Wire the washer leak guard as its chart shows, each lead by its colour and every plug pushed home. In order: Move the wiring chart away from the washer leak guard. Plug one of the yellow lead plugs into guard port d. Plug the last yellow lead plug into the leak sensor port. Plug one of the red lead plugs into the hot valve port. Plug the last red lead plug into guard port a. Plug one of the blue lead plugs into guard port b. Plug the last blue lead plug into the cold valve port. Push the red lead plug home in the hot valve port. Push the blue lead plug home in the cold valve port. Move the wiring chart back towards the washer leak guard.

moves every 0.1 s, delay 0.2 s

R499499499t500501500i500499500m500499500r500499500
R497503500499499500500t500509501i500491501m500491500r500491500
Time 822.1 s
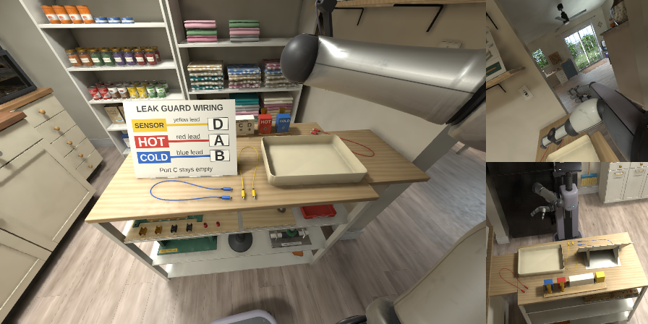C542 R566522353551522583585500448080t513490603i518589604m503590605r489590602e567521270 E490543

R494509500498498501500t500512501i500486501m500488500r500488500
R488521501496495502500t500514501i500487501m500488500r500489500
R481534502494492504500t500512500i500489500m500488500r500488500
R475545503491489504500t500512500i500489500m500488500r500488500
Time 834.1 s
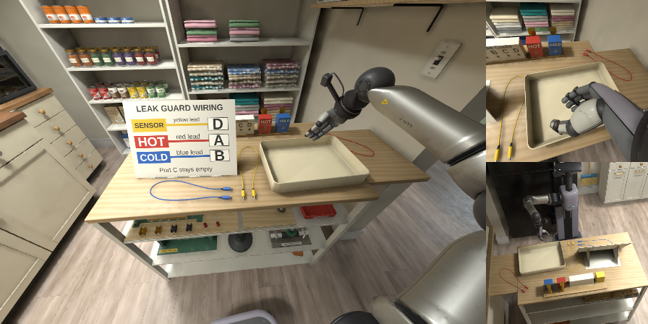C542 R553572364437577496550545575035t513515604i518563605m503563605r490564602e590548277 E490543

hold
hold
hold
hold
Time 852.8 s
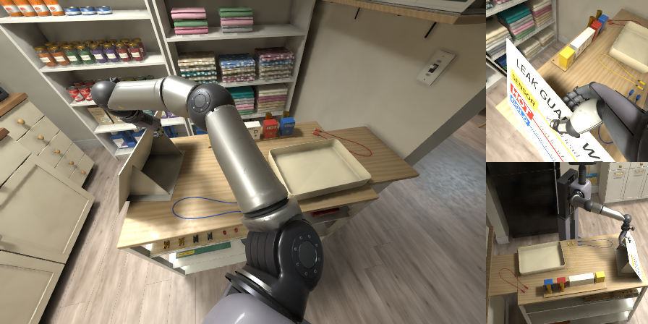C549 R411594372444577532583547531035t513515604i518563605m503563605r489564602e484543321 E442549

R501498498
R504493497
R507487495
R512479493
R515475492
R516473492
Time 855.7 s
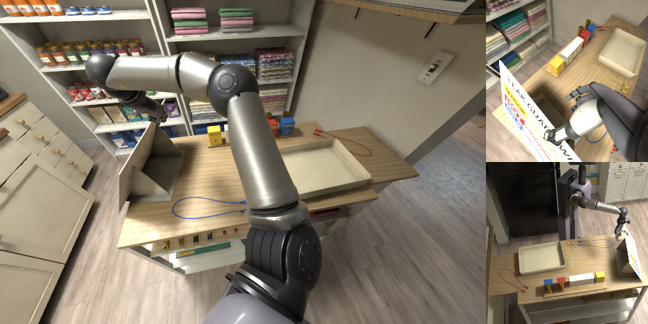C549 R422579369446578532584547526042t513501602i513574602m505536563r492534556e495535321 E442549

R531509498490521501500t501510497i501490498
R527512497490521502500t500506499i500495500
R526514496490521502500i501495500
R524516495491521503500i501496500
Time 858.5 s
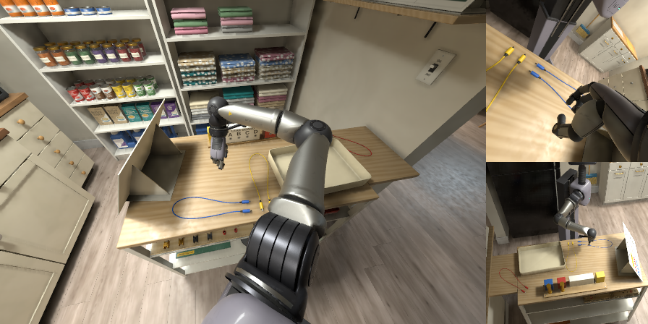C549 R482619353508597522477524406012t514522590i515557591m505537562r492534556e544572331 E442549

R520512489492522497500e519526485
R521512490492522497500
R521512490491522497500
R520512489491522498500
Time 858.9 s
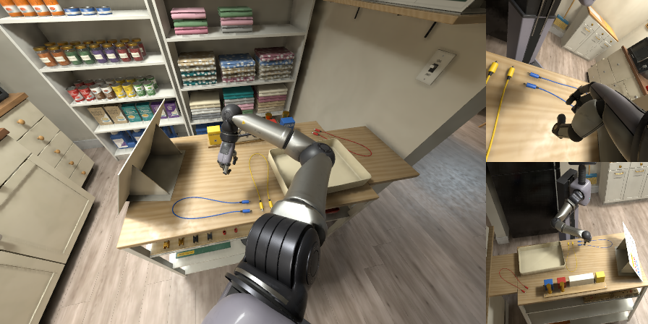C549 R490624349516598508450515415012t514522590i515557591m505537562r492534556e553588325 E442549

R520512489491521498500
R520512489491521498500e518518478
R521513489490521498500e518513478
R521513489490521498500e518513476
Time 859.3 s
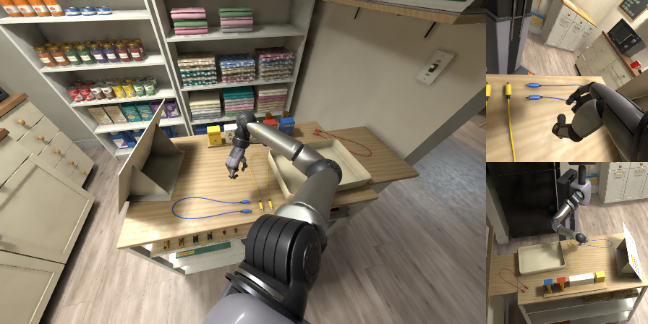C549 R497629345518598492429508430012t514522590i515557591m505537562r492534556e559597318 E442549

R522513489490521498500
R522514489491521498500
R523515489491521498500e519505473
R523516489490521498500e519502473
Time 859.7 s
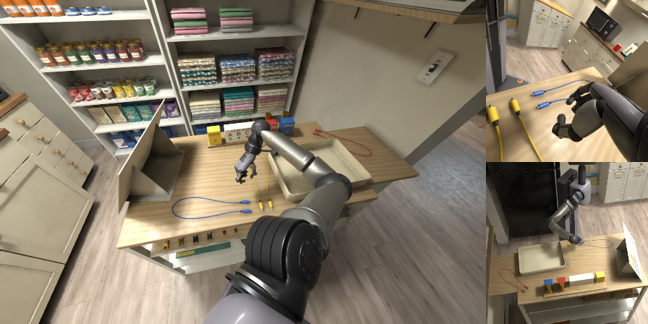C549 R505633341516596475413502450012t514522590i515557591m505537562r492534556e565602309 E442549

R524517488490521498500e517502472
R522520487491520498500e516499473
R520523487492518498500e515496475
R515523489494513498500
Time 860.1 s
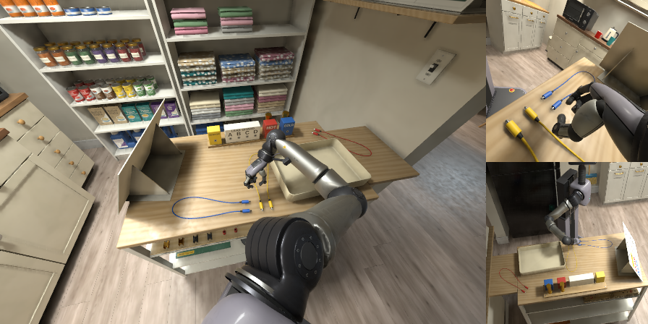C549 R513639336510591461403499475012t514522590i515557591m505537562r492534556e571603299 E442549

R509520491
R504513494499503499500
hold
hold
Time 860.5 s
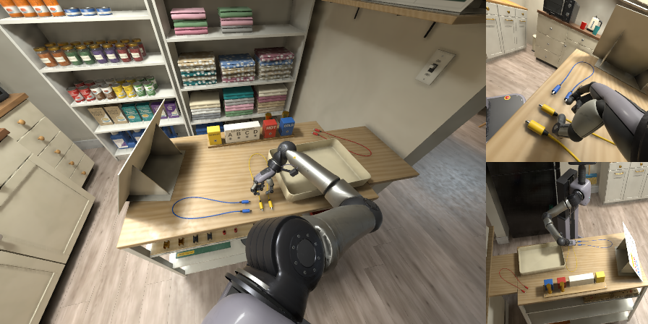C549 R518646333505588454401500489012t514522590i515557591m505537562r492534556e574603294 E442549

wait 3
R498500500
R498500501
hold
hold
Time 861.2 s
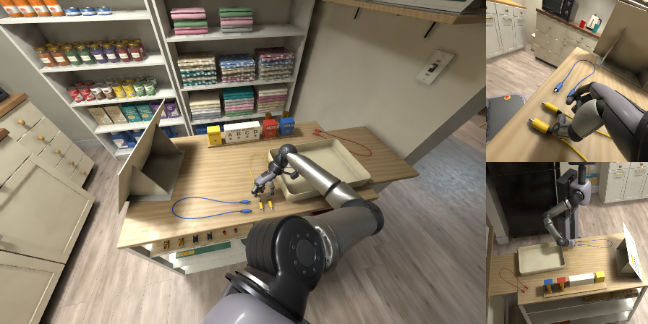C549 R519648332505588454401500490012t514522590i515557591m505537562r492534556e574603293 E442549

hold
R496504495500499500500
R494508491500498500500e501497500
R492513488500498500500e503493501
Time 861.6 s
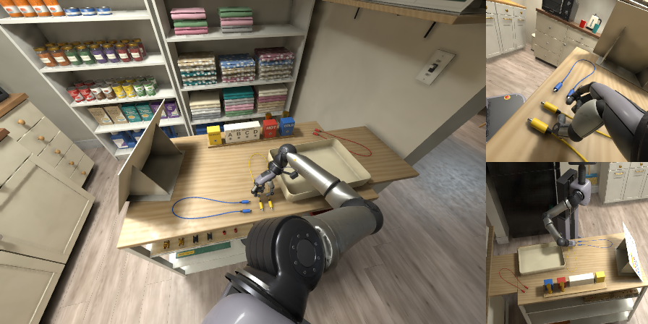C549 R518648332505588454401500489012t514522590i515557591m505537562r492534556e574603293 E442549

R493515487500498500500e503493501
R495516489500498500500
R497514491
R498512494
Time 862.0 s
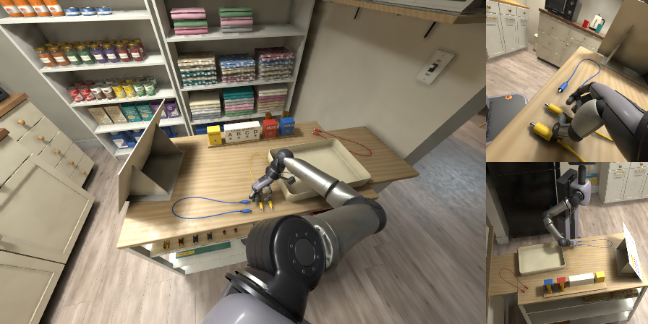C549 R516653328507588453401500487012t514522590i515557591m505537562r492534556e575601293 E442549

R499510496
R499507498
hold
Ri500500501
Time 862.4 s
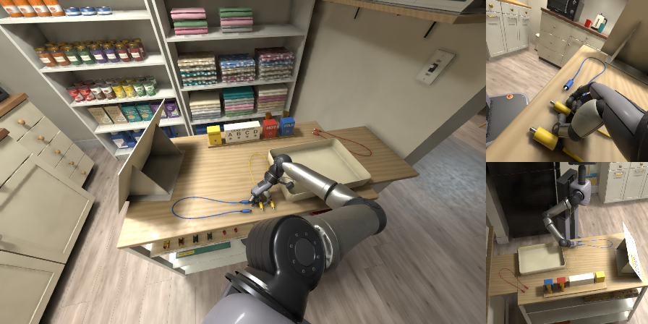C549 R516657327507588454401500486012t515522590i515557591m505537562r492534556e575602293 E442549

hold
R499502499499500500500t499500501i499500501
hold
Rt499501501
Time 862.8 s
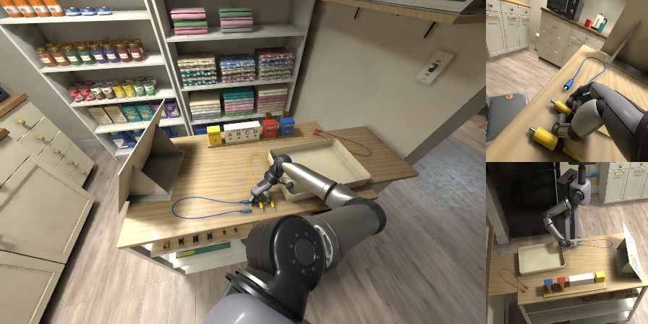C549 R516657327507588454401500486012t515522590i515556591m505536562r492534556e575602293 E442549

Rt500502501i500498501
Rt500505501i501496501
R500502499t500505500i501495500
Ri500495500
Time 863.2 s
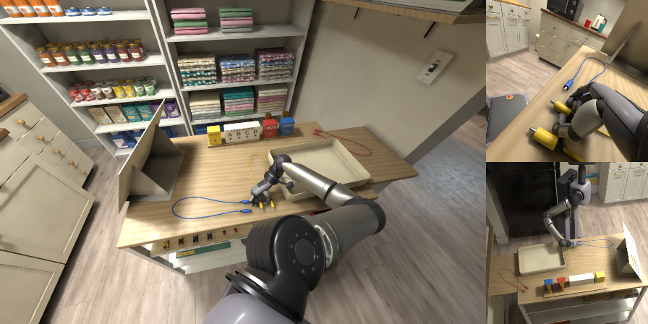C549 R516657327506588453401500486011t515522590i514556591m505536562r492534556e575602293 E442549

Ri500495500
R499501499i500496500
Rt499499500i501496500
Rt499502499i500497499r500500499
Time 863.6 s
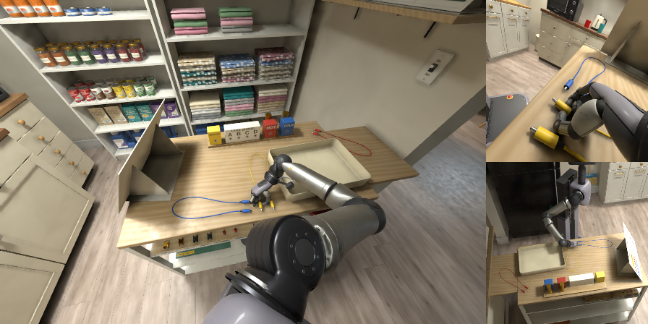C549 R516657327506588453401500486004t515526590i515550591m505536562r492534556e575602293 E442549

Rt500506497i501494497m500500498r500500497
Rt500510496i501491495m500500497
Ri502491496
Rm500500497r500500498
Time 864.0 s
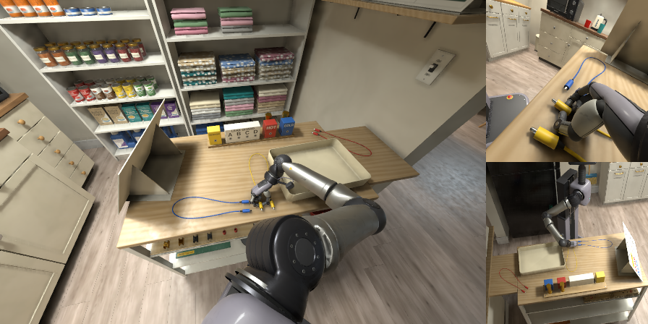C549 R516657326506588453401500486003t515527589i515548591m505536561r492534554e575602293 E442549

Rr500500498
Rt501509497m500500497r500500498
R499499500
Ri500491495m500500497r500500498
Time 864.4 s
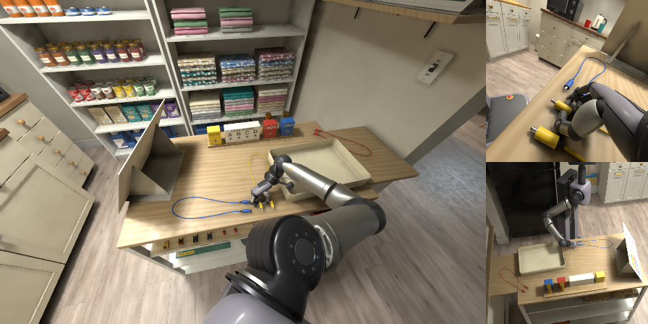C549 R516657326506588453401500486002t515527589i517548591m505536557r492534551e575602293 E442549

Rt500508497i500492496r500500498
R499499499t500505498i501495497m500500498r500501498
Rt500504499i501496499m500501498r500501498
hold
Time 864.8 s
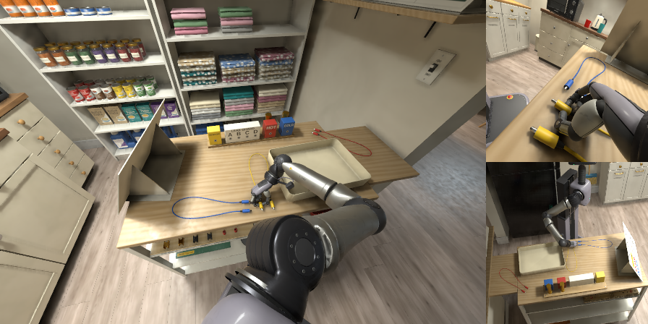C549 R516657326507588453401500486002t515527590i515548591m505537554r492534549e575601293 E442549

Rr500501499
Ri500495497
R499499500
R499490500501499500500
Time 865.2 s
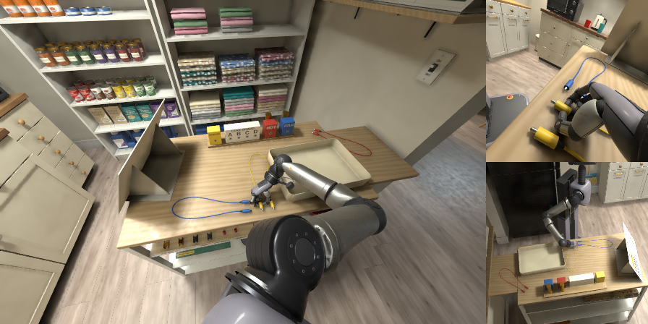C549 R516657326507588453401500486003t515527590i515548592m505537553r492535547e575601293 E442549

R500477500502497500500
R501465501504492499500
R502459503507487498500t501505498
R503462505509483498500t501507497i501494497
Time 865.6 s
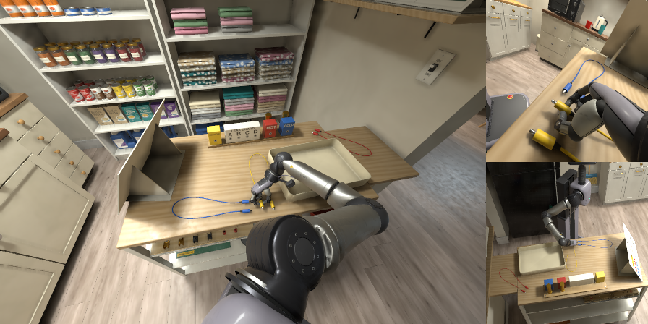C549 R517650327508589455402501483003t514527590i515548591m505537553r492536547e576599293 E442549

R503468506510481498500t501508497
R504475506510480498500i501493496
R503479507510479498500t501509496i502492496
R504482508510479499500t501506497i501494497r500501499
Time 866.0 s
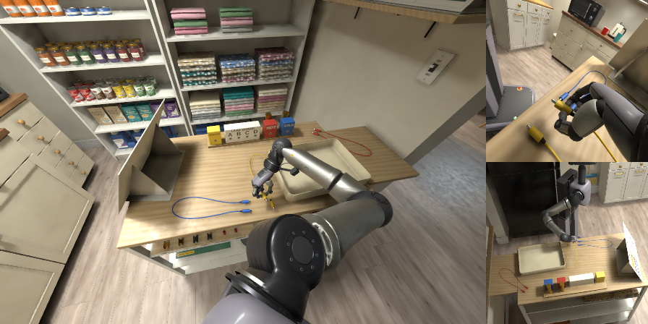C549 R518639329519593470408506462003t515527590i515548591m505537553r492536547e576595296 E442549

R504484509510479499500t501504498i501496498
R504485509510479500500e498488510
R503486510509479500500r500500501e498485511
R503487510509479500500e498482511
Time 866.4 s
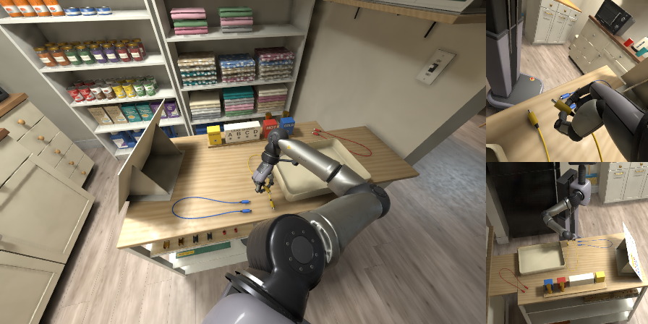C549 R520633333525596487421513441003t515527590i516548592m505537553r492537547e575592300 E442549

R503488511509479500500e498482510
R504488512508479500500e497484510
R504489513508479500500e497484509
R503490514508479500500e496487509
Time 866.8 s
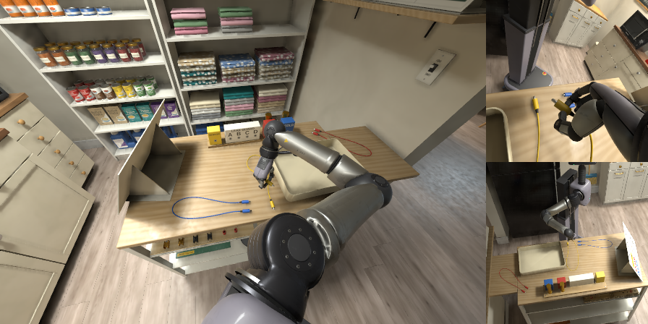C549 R522629338526597505438520424003t515527590i516548592m505537553r492536548e574586303 E442549

R503491515507478500500e497486508
R503491516507478500500e496484509
R502492517507478500500
R502493518506478500500
